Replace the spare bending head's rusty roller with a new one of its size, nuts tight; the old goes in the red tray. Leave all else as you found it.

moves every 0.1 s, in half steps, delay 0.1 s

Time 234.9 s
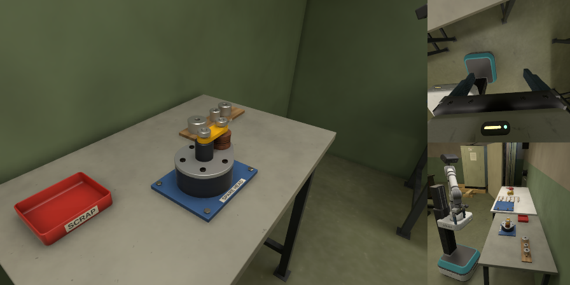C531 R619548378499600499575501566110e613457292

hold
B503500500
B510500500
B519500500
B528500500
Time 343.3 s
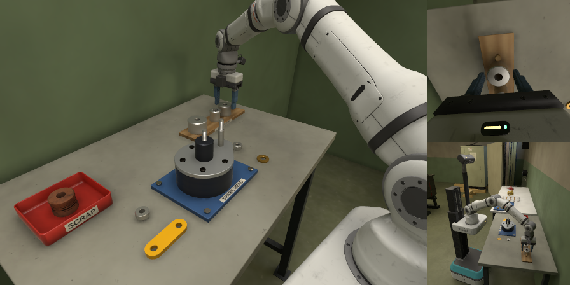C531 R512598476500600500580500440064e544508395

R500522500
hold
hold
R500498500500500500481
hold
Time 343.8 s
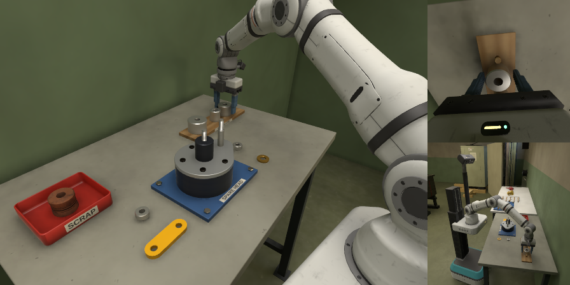C531 R512601476500600500580500440064e544510396

hold
hold
hold
hold
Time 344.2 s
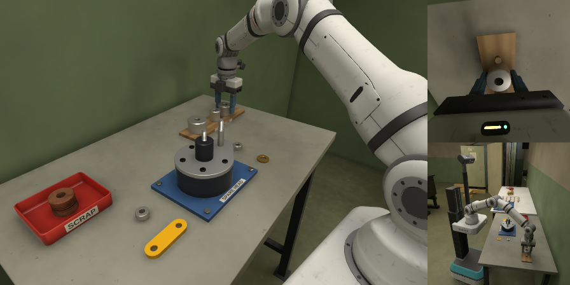C531 R512601476500600500580500440052e544510396

hold
R500498500500500500492
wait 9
R501478498
R500456497
R500428497
R500412493
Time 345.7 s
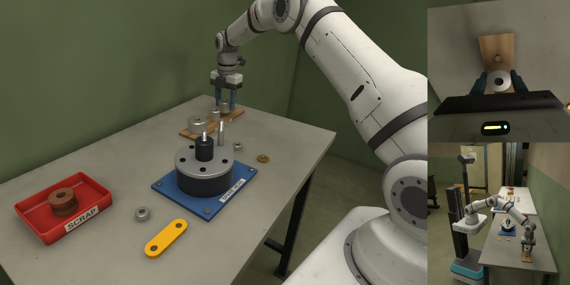C531 R512596476500600500580500440052e544508395

R498402482
R497400466
R497404449
R496412433
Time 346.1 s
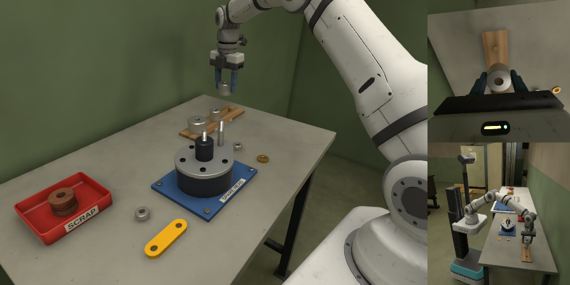C531 R511577471500600500580500441052e545498389

R494424415500500500500
R493434399
R494448388
R493458382
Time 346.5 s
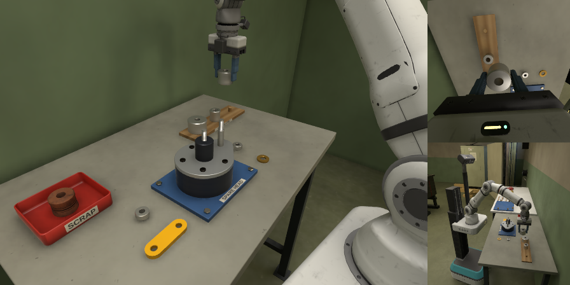C531 R510563453500600500580500441052e548481374

R492470377
R490478373
R490486373
R492490374
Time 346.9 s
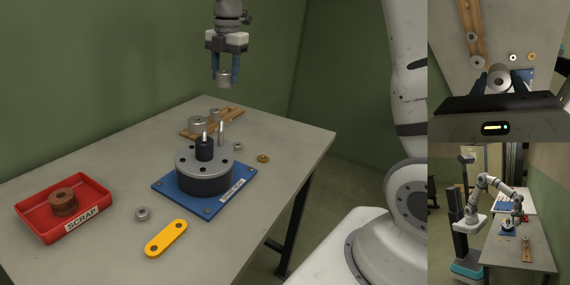C531 R508557427500600500580500441052e552468355

R492496374
R491502375
R493512389
R495520410
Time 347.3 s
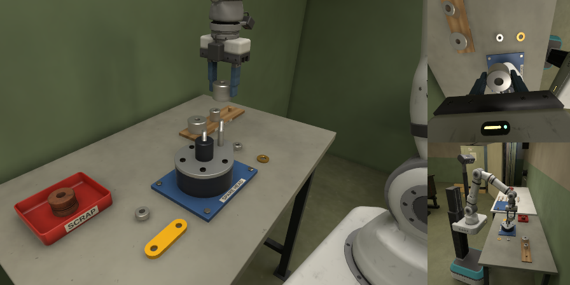C531 R507558402500600500580500441052e558460337

R498526444
R497526473
R499516492
hold
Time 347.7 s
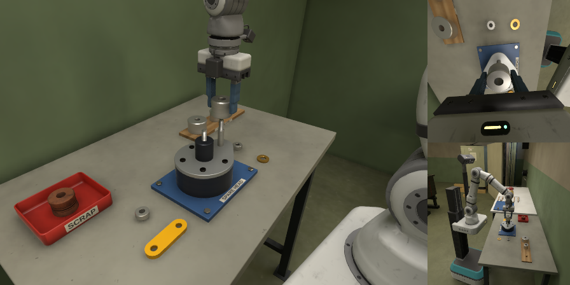C531 R506564391501600500580500441052e559458332

hold
hold
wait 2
R500504500
R500514500
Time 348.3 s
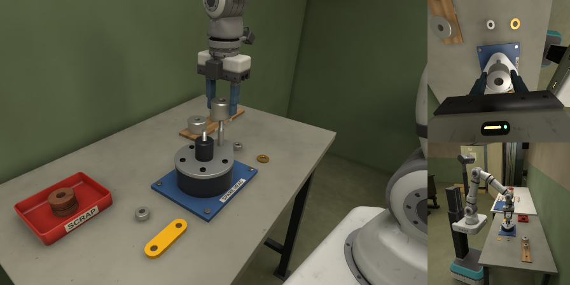C531 R506564391500600500580500440052e559458332

R500524500
R500526500
R501526498
R501526498
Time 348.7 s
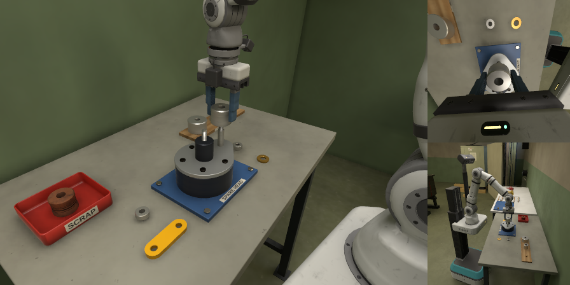C531 R506569391501600500580499440052e557459334

R501528498
R500532500
R500536500
R501540498
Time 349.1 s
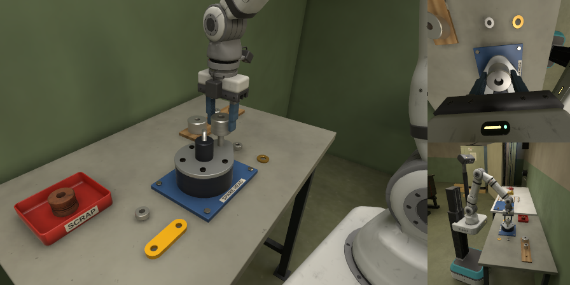C531 R506575392501600500580500440052e555460337

R501532498
R500524497
R500514497
R500508497
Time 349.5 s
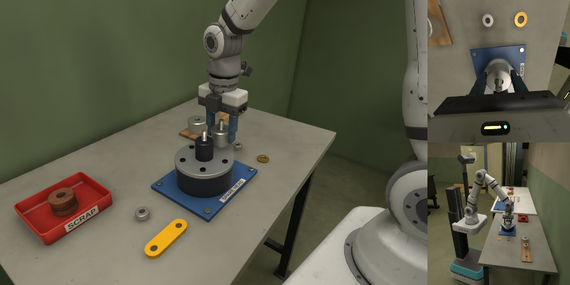C531 R506583392501600500580500440052e552462341

hold
hold
R500496500
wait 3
R500500500500500500512
hold
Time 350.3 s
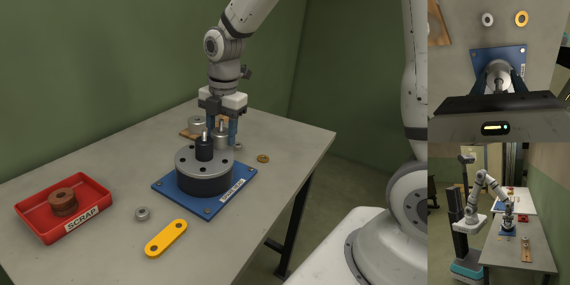C531 R506584392501600500580500440052e551462341

hold
hold
hold
hold
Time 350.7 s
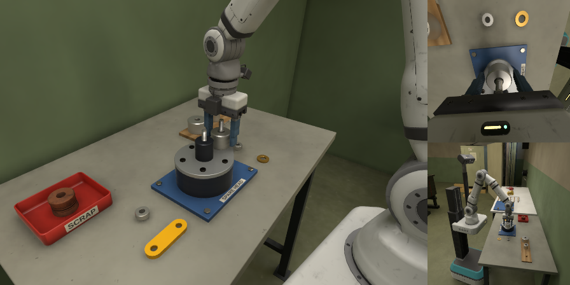C531 R506585392500600500580500440064e551462341

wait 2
R501498498
R501482498
R500460497
R498434499
R500418500502500501492
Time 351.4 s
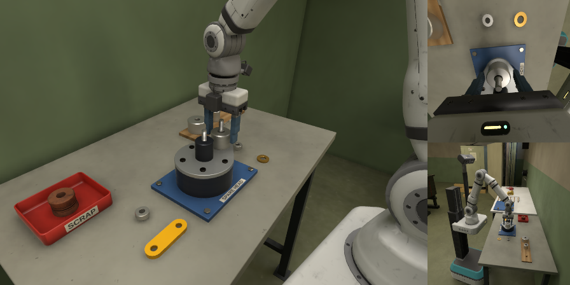C531 R506581391500600500580500440064e553461339

R506420502500498500500
R512430504
R531450515500496500500
R557468523500494500500
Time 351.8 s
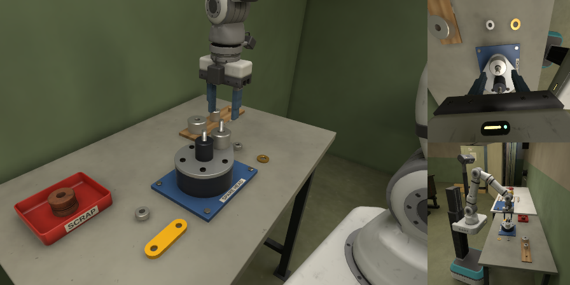C531 R507565392500600500581500441056e559458332

R584492533500492500500
R597514540500492500500
R591542541500490500500
R579568534500490497500
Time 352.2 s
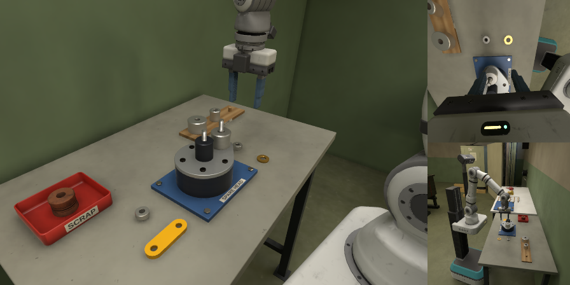C531 R522562398499600500584501445056e565457330

R559596525500490497500
R542614517501490498500
R527616510501490498500
R514606505501492498500
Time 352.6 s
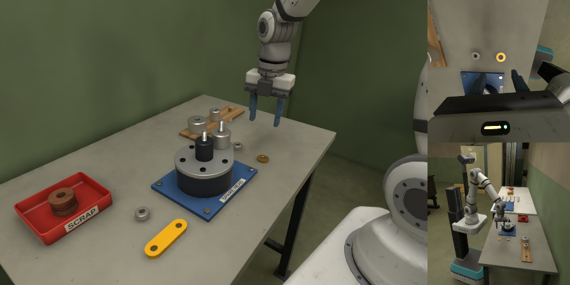C531 R536580404500600500588500452056e564460341

R504582501500494500500
R501558498
R501532498
hold
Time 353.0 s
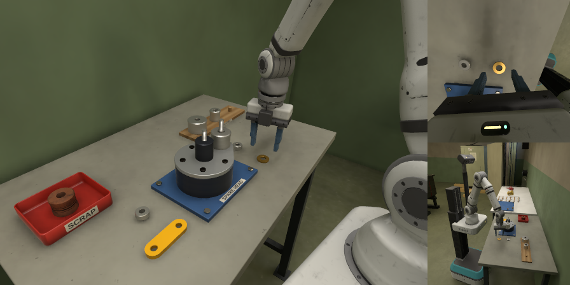C531 R537598405500600499590500456056e559465354

hold
hold
hold
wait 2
R502516501
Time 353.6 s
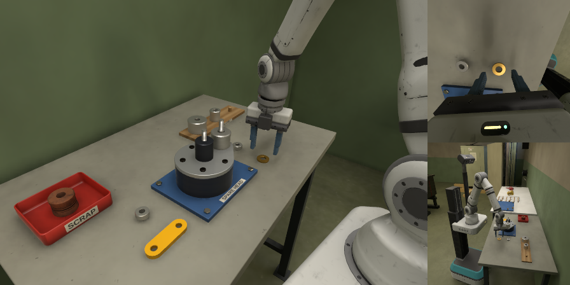C531 R537600404500600500590500456056e559466355

R502532501500500500492
R502536501
R500526500
R501516498
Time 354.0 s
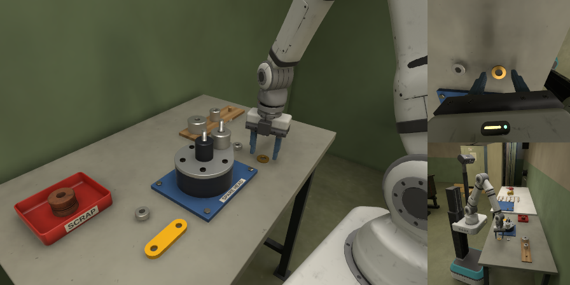C531 R538605405500600500590500456051e557468359

R500510500
hold
hold
R500500500502500501483
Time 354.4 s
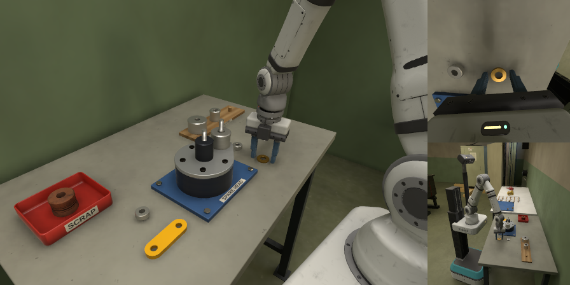C531 R538607405500600500590500456048e556469361

hold
R500500500500500500500
R500498500
hold
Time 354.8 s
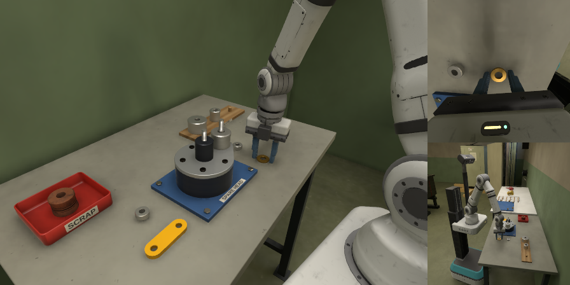C531 R538608405500600500590500456036e556469361

hold
hold
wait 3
R500478500
R498450499500502500500
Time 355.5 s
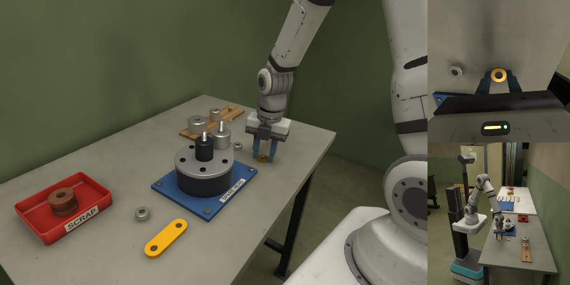C531 R538607405500600500590500456035e556469361

R497416498500506500500
R491392496500508500500
R481378492500510500500
R470378486500510500500
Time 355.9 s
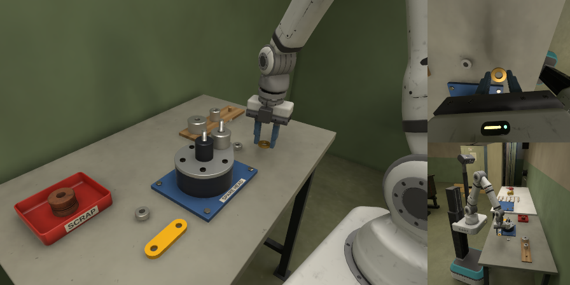C531 R537592404500600500588501452035e561463349

R454390482498510499500
R439406476498508499500
R422434469500508500500
R411458463499508502500
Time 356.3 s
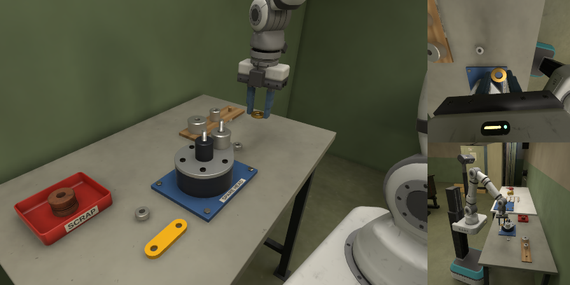C531 R528569400500600500585500447035e565458333

R408486464499508502500
R416504467499508502500
R443520477
R471524489
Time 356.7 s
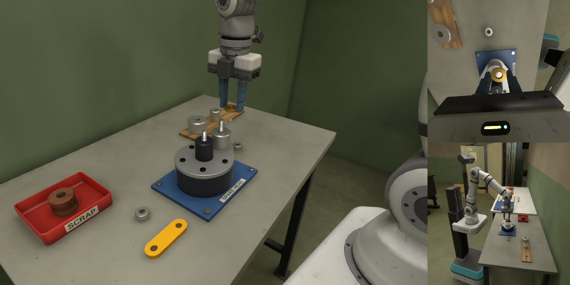C531 R510564393501600500581500442035e561458331

R490518497
hold
hold
hold
